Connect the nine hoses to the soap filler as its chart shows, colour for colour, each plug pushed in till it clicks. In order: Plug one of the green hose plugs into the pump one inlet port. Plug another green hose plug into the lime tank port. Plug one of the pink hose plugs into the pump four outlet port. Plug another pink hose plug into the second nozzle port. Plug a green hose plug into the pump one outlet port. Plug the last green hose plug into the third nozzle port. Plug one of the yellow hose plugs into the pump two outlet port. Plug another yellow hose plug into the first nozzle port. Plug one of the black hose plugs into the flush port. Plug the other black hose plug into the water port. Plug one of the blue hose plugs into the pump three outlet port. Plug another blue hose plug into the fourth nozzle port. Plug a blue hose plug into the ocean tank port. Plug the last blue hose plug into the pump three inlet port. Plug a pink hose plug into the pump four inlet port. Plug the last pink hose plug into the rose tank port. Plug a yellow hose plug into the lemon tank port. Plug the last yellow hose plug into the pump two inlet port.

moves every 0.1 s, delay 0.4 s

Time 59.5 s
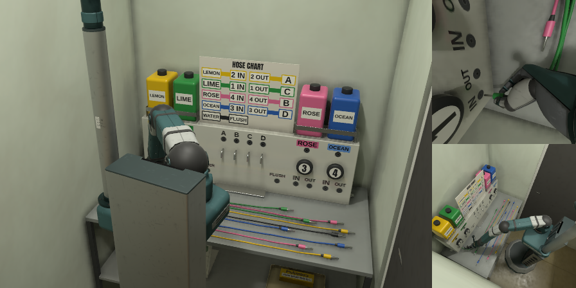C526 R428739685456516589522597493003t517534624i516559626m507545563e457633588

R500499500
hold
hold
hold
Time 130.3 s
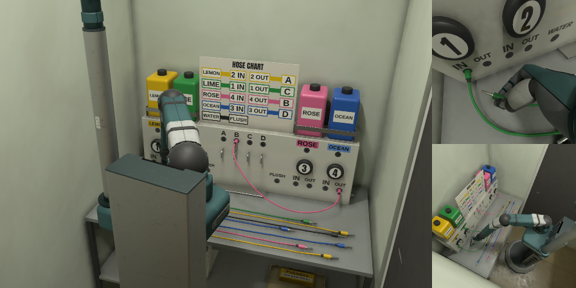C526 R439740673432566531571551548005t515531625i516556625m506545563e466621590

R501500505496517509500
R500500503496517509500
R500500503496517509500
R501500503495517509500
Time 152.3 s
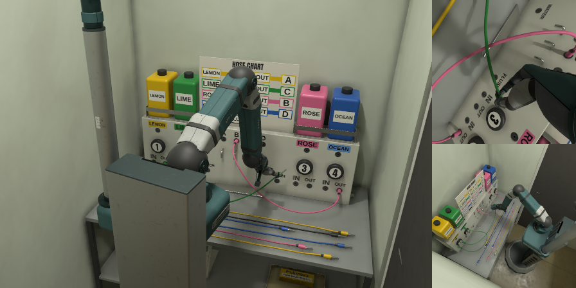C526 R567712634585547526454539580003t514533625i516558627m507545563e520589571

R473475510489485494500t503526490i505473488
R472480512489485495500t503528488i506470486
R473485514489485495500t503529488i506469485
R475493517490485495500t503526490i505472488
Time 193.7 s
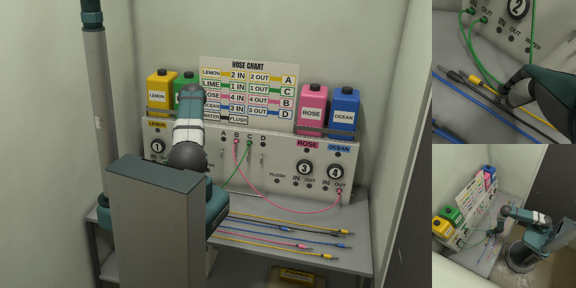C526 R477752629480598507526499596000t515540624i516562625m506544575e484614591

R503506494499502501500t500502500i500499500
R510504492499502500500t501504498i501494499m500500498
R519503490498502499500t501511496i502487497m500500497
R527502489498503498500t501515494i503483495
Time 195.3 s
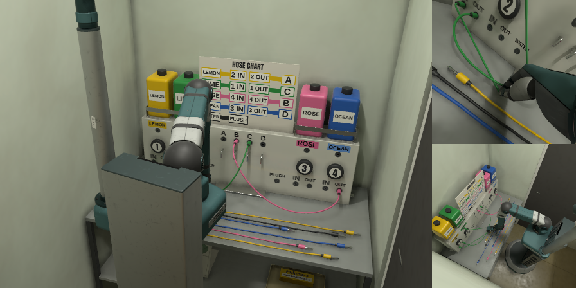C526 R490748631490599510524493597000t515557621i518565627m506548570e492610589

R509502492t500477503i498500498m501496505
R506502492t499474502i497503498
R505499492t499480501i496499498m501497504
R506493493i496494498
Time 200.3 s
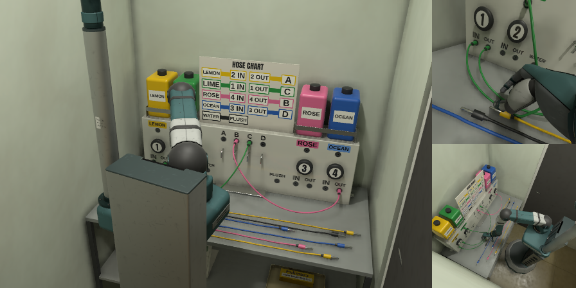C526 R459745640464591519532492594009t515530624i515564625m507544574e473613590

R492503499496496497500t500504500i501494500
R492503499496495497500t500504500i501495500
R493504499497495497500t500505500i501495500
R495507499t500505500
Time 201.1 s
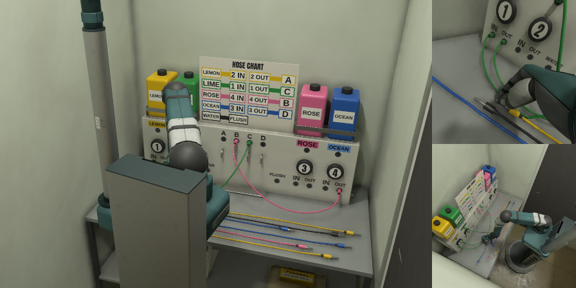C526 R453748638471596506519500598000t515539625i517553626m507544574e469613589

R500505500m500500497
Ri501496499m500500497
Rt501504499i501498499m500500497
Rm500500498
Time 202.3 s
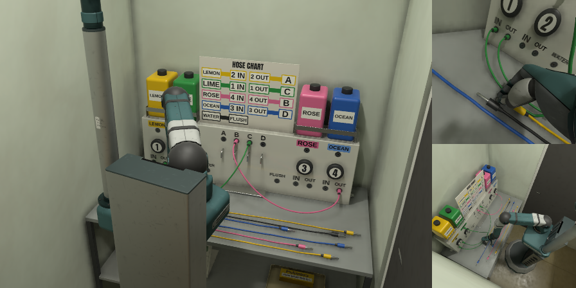C526 R453753638471596506519500598000t515539624i518550625m507544570e469617590

Rt500497500i499508497
Rt500501500
Rt500501500i499501498
Rt500502500i500497500
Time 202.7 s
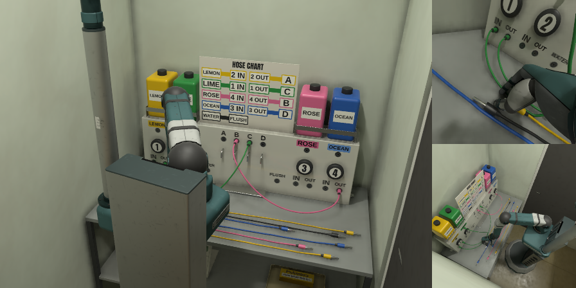C526 R453753638471596506519500598015t515526624i516566626m507544574e469617590

Ri500496501
Rt500502500
Ri500498501
hold
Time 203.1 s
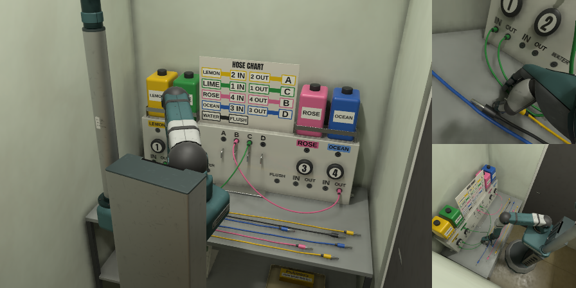C526 R453753638471596506519500598018t515525624i515572624m507544574e469617590

hold
hold
Rt499501500
R502500500
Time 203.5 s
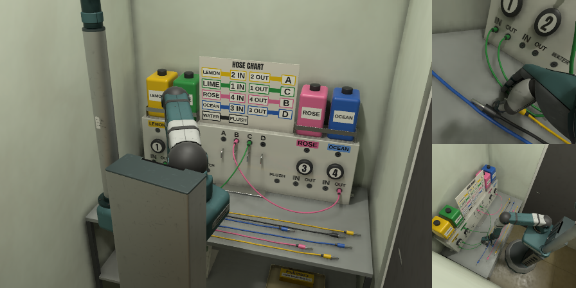C526 R453753638471596506519500598016t515526624i515568625m507544574e469617590

R507500498500501500500
R513500496500503500500
R517500495500503500500
R517500495500503500500
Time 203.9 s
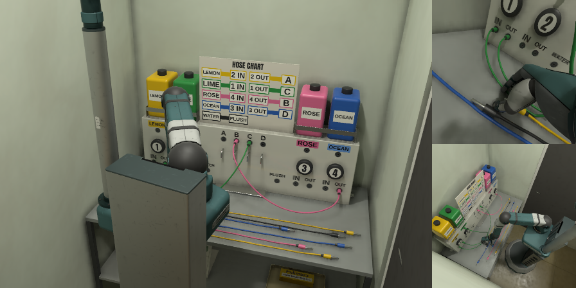C526 R453753638471596506519500598015t515526624i515568625m507544574e469617590

R517500494500503500500
R518500494500504500500
R518500495500504500500t500499500
R517500495500504500500
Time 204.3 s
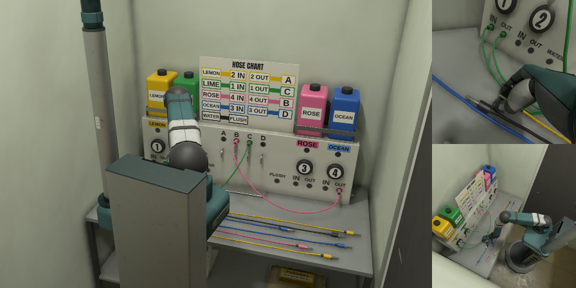C526 R458753636471596507523500597014t515527624i515568625m507544574e472617591

R510500497
R504500499
hold
hold
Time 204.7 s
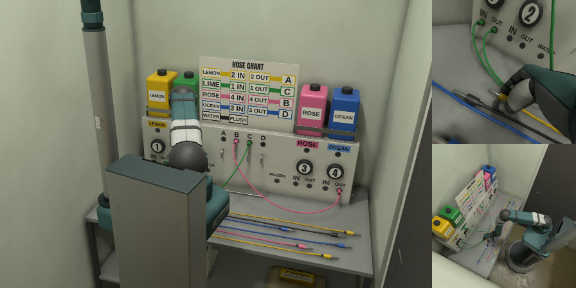C526 R465753634472596508528500596015t515526624i515568625m507544574e477616591

R501501500t500505500i500495500
R500502500
R500503500t500505500i500495500
Rt500505500i501494500
Rt500505500i501495500
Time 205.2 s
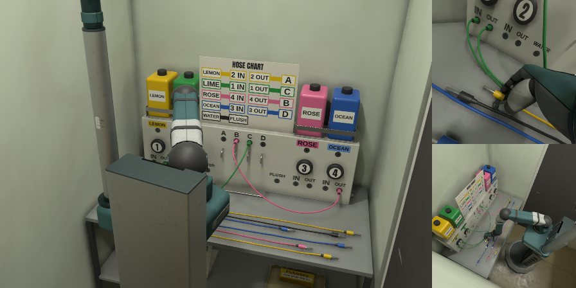C526 R467753634472596509529500596014t515526624i515567625m507544574e477616591

Rt500506500i501494500
Rt500507499i500494500
Rt500509499i500494500
R501503501502505504500t500507499i500496499
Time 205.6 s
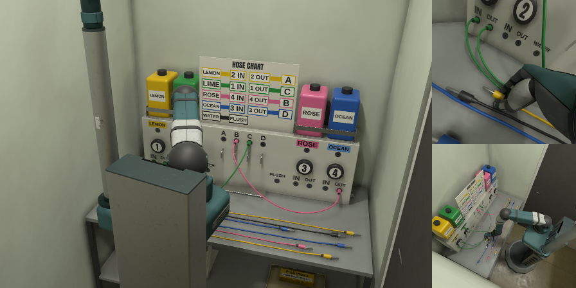C526 R466753634472596508529500596008t515528625i516560626m507544574e477616591

R502504501503510508500t500511497i501492497m500500498
R503504501504512510500t501516496i502487496m500500497
R502504501505511510500t501517495i502486495m500500497
R502504500504507506500m500500497
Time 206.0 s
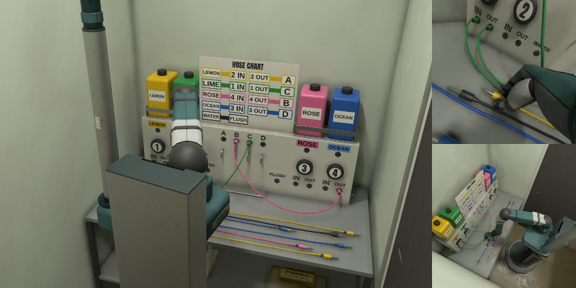C526 R466753634470595509531500595005t515530626i516557627m507544574e477616591

Rm500500497
Rm500500497
hold
R500502501t502518495i503484494m500500497
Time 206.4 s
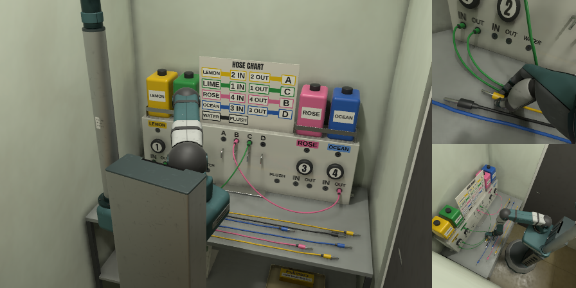C526 R467753634461590519544500590004t515532625i516557626m507544571e478619592

R498495501501500500500t503526491i505476490m500500497
R495485500502499500500t503530488i505472487m500500497
R491472500504498500500t503527490i505475489m500500497
R488464499505497500500t502519494i503482493m500500497
R489456500505498501500t502516495i502485494m500501498
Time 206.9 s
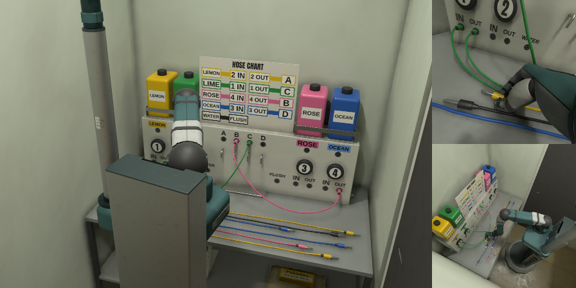C526 R467753634461590519544500590004t515532625i516557626m507544567e478619591

R492451501505500503500t502519494i503482493
R502449503502506506500t503521493i504480492
R512453504498511509500t503524491i504477490
R519461505495514510500t503526490i504475488
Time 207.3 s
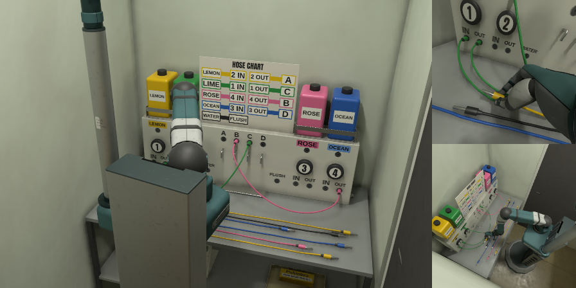C526 R463741634460589523542495591003t514532625i516557626m507544564e476607589

R522469505494515510500t505528489i501472487
R524475506494515510500t507526490i502474488m500500499
R525479506494516510500t507518494i502482493
R525483507494516510500t506515496i502485495
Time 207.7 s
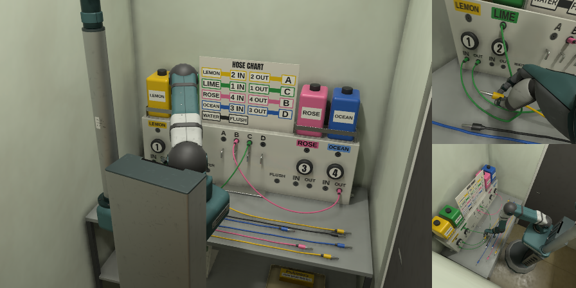C526 R465721636454584528551499586002t513534625i520557627m507545563e479590582

R526487509494516510500
R526492510494516509500
R526496511494516509500t502516495i503484494
R525502513494516509500
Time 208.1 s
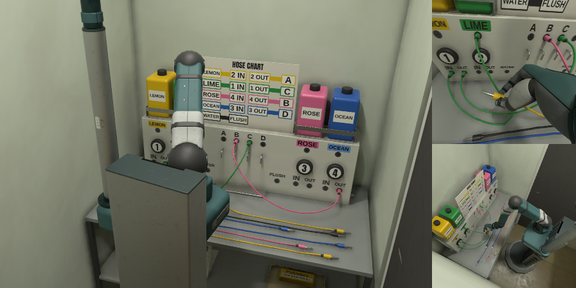C526 R474711638449580532568515572003t514533625i516557626m507545562e484581576

R523508515495516510500
R520516518495516510500
R515522521494516510500t501517495i502483494
R508528523494515510500
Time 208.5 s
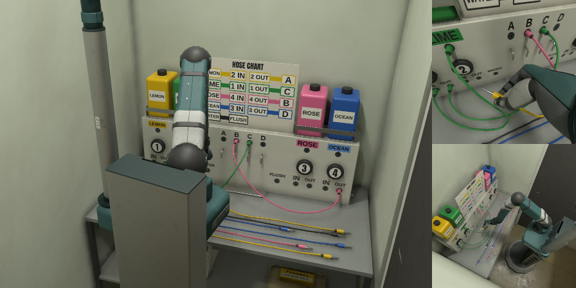C526 R484708643446576537579530554004t516533625i516557627m507545562e489579575

R501531524494515510500t502520493i504480492
R492532524493515511500t502522492i504478491
R484530523493514511500t503524491i504475489
R479527521493513510500t504526490i500473487
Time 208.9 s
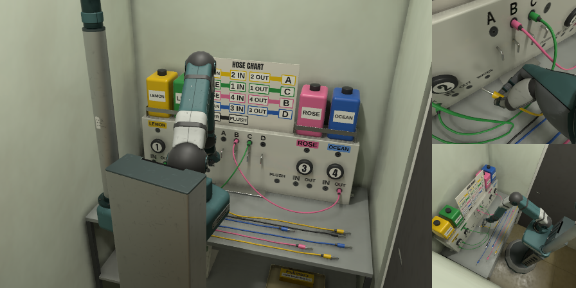C526 R490715651444571543583546532004t515533625i516558626m507545562e491588580

R477524519494513509500t507528489i503471486
R477521517495513508500
R478518514496512507500t508529488
R480514512497511506500t507526490i504474488
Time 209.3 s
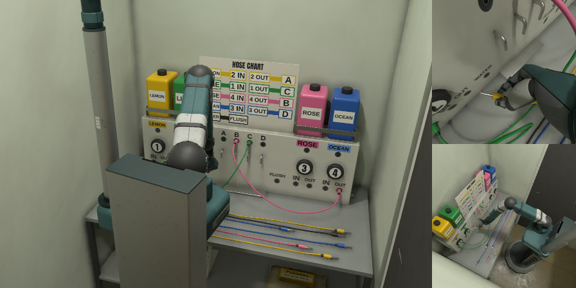C526 R485727661443567548579560509003t512534625i517557626m507545562e488601587

R482511510499510506500t507518494i503482493
R486509508501511506500t506515496i502485495
R490507506503511505500
R495503503503507504500i501484494
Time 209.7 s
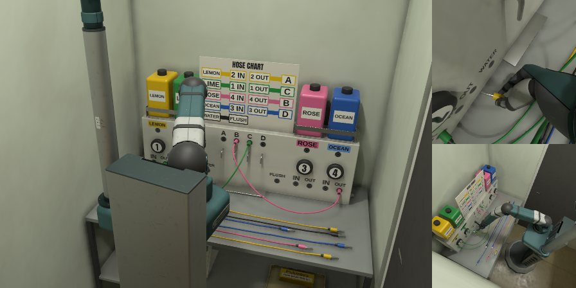C526 R476736668445565553572569491003t513533625i516557626m507545562e482611590

hold
R500500500
R500500500
hold
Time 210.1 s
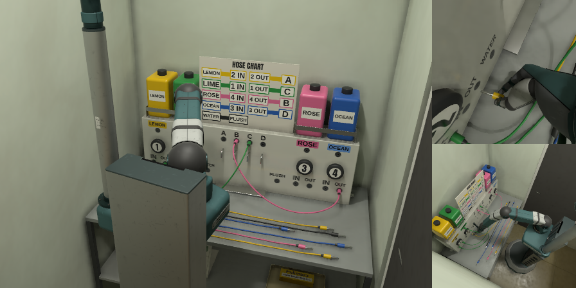C526 R471739672449560562565574482004t515533625i516558627m507545562e479615591

hold
hold
hold
hold
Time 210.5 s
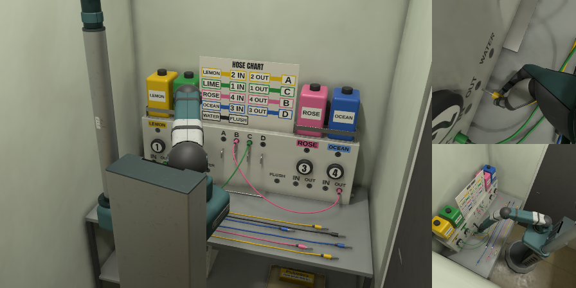C526 R470739672449559563564575482004t516532625i516557626m507545562e479615591

Rt501516495
hold
hold
hold
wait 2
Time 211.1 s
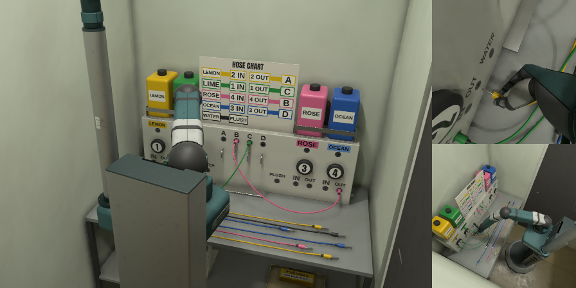C526 R470739672449559563564575482004t516532625i516557626m507545562e479615591

hold
hold
hold
hold
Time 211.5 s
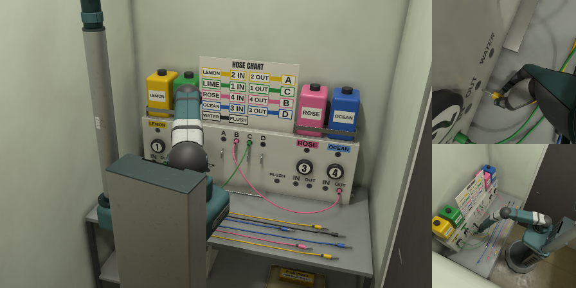C526 R470739672449559563564575482004t515532625i516557626m507545562e479615591

hold
hold
hold
hold
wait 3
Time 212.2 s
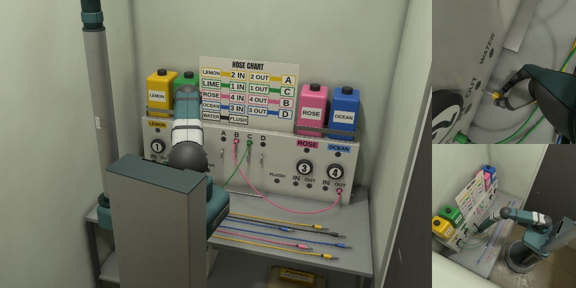C526 R470739672449559563564575482004t515532625i516557626m507545562e479615591

hold
hold
hold
hold
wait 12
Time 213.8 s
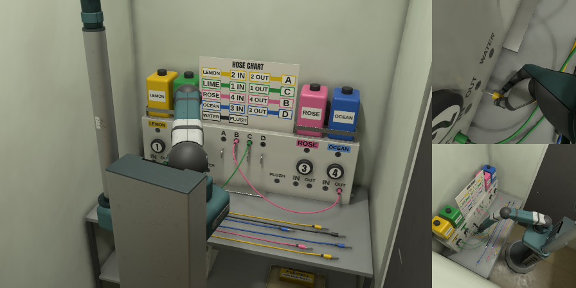C526 R470739672449559563564575482004t514532625i516557626m507545562e479615591

hold
R504498502495500499500
R507497505490500499500
R507497504492500499500t503518494i503484494
Rt503516495i503485495
R500500500499500500500t502516495
hold
R500500500i501484494
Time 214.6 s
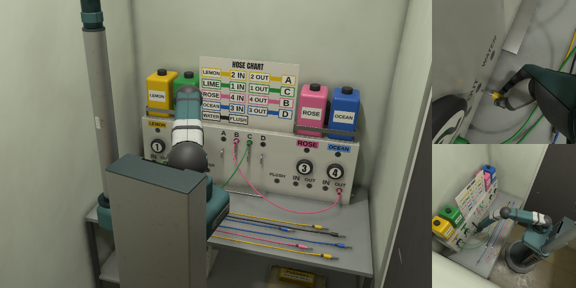C526 R472739673450565557565572476004t514532625i516557626m507545562e480616591

hold
hold
hold
hold
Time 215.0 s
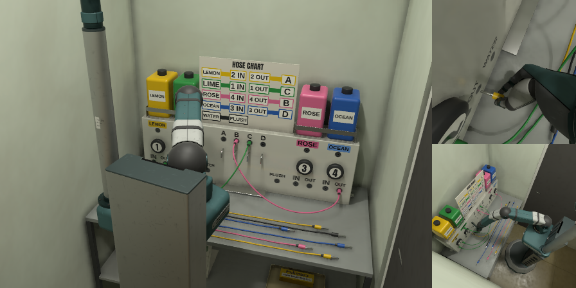C526 R472739673450565556565572475003t514533625i517558627m507545562e480616591

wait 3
Rt504516495
hold
R501502501
R502502503
R502502505
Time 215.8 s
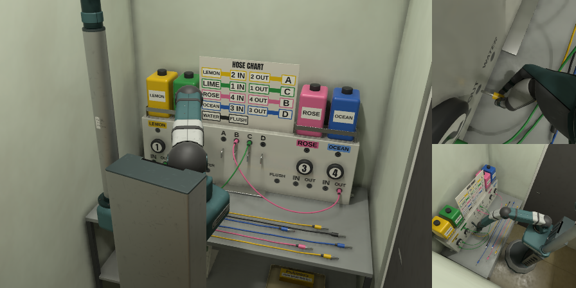C526 R473739673450565556565572475003t513533625i516557626m507545562e480616591

R502500505
R502500504
R501499504
R500497505
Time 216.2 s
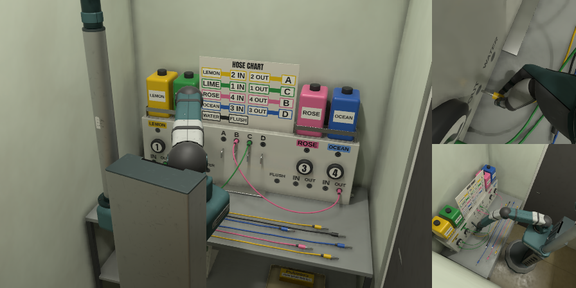C526 R473739674450565556565572475004t514533625i516557626m507545562e481618591

R500496505
hold
R500499500
hold
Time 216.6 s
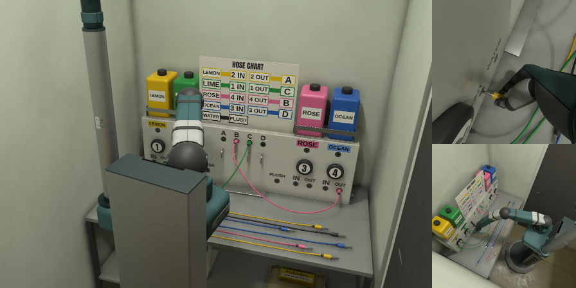C526 R473739675450565556565572475004t514533625i516557626m507545562e481619592

hold
hold
hold
hold
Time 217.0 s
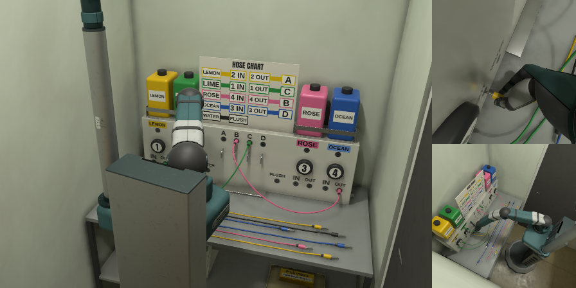C526 R473738676450565556565572475004t515533625i516557626m507545562e481619592

hold
R501498501t502518494i503482493
R501497502t503519494i504481493
R501497503i504480492
R501498504
R501498506t503522492i501476490
R501498507501500500500t503526490i500473487
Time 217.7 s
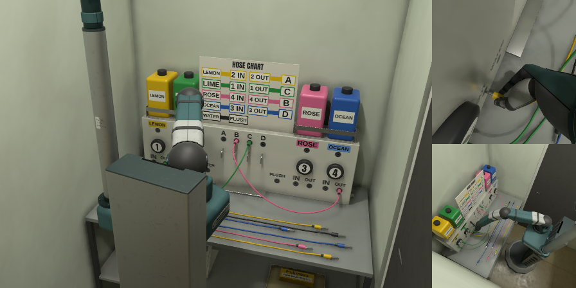C526 R474738677450566556565572475003t515533625i516557627m507545562e481619592

R501499506t505529488i502470485
R501499504t507532486i506467483
Rt508535484i507465481
R500499503t509536483i508463480
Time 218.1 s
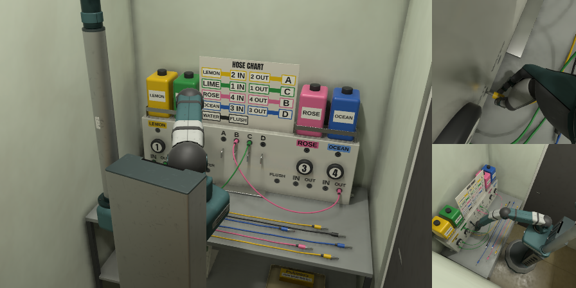C526 R474737677450566556565571474002t513534625i516557627m507545562e481619592

hold
R500499502
R500498501
hold
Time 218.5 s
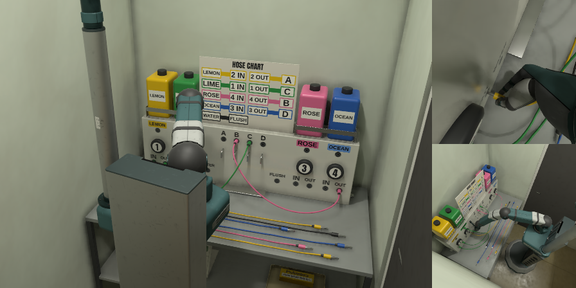C526 R474737678450566556565572475002t512534625i516557626m507545562e481620592

R500498503
R501498505
R501498506
hold
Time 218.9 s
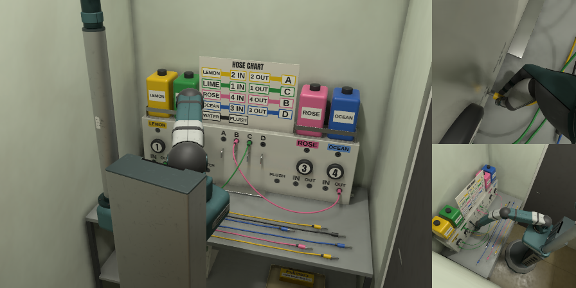C526 R474737678450566556565572475002t513534625i516557626m507545562e481619592

hold
R500499503t508527489i506471487
R499499500t503510498i502490497
R499499500t500499500i500501500
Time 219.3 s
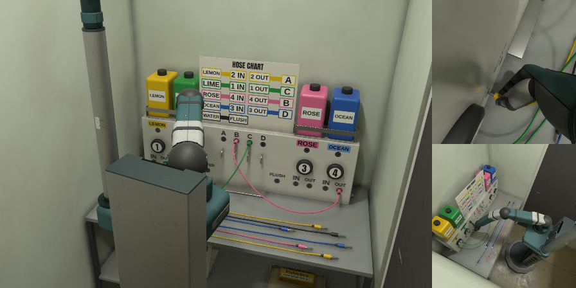C526 R474737678450566556565571474001t512535625i516557627m507545562e481620592

R499499499501500500500t500497500i500503500
R498500498505503501500t500495499i499504499
R498502498509506503500t501491499i499509498m500499505
R497504496511508504500t502495500i499508498m500499504
R497505496511507504500t502498500m500499507
